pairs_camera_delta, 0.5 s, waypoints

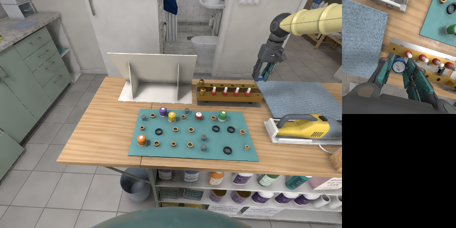R 443 -191 824, -1 71 71, -100 -4 3, 33. Base. Camera 623, 0 -70 -72

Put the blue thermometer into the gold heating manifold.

position x=+25 y=-31 z=+50 rotation rx=+0.4 ry=+0.1 rz=-0.6 grip=-32 | base forward=+1 left=+0 turn_left=+0.0
